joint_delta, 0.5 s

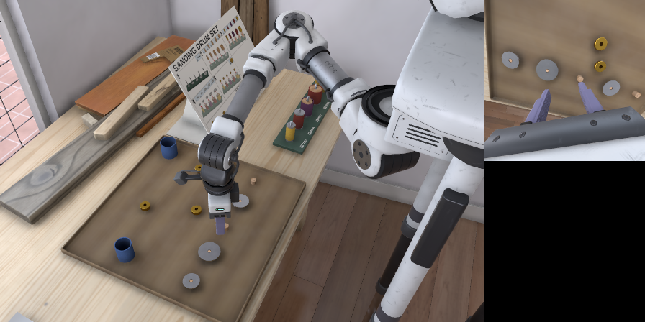R joints 41 103 -101 136 -88 74 61, 543 143 99, 0 0 -100, 53 -85 0, 54. Torso joints 619. Base. Camera 195 713 952, 32 -63 -70, -89 -46 1

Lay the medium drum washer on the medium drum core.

R269446454364466497541500
